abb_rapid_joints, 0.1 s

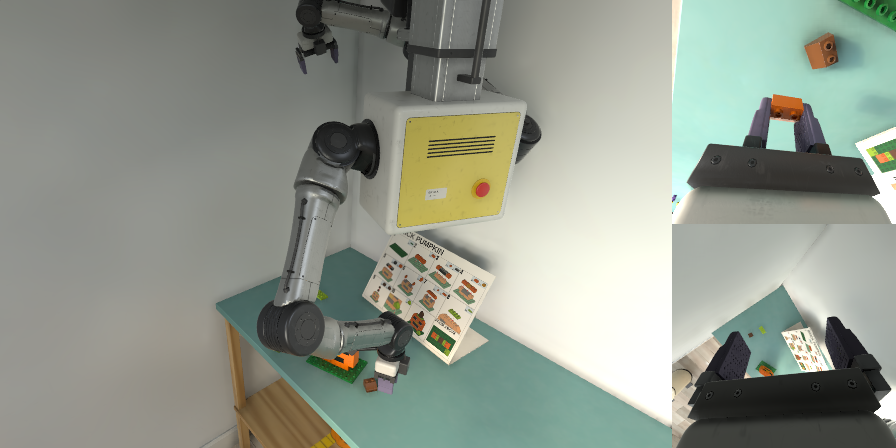R joints 125 -12 -94 55 93 -104 60, 548 118 806, 45 -27 -85, -2 -95 30, 94. L joints -42 27 -57 110 -24 -67 117, -83 110 80, 0 0 -100, 75 -66 0, 31. Torso joints 597. Base. Camera -818 513 947, 85 -29 -44, -31 -95 2
T_ROB_R: MoveAbsJ [125.3,-12.4,-94.4,55.3,92.9,-103.8,59.6], vmax, fine, tool0;
T_ROB_R: g_MoveTo 94.0;
T_ROB_L: MoveAbsJ [-42.0,27.2,-56.6,109.6,-23.6,-66.9,116.7], vmax, fine, tool0;
T_ROB_L: g_MoveTo 30.9;
Set_torso [596.9];
Set_base [0.0,0.0,0.0];

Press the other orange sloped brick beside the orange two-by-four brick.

T_ROB_R: MoveAbsJ [125.3,-12.4,-94.4,55.4,93.0,-103.8,59.6], vmax, fine, tool0;
T_ROB_L: MoveAbsJ [-37.4,31.5,-55.3,119.3,-15.6,-74.5,108.8], vmax, fine, tool0;
T_ROB_L: g_MoveTo 0.8;
Set_base [-0.1,-0.1,0.0];
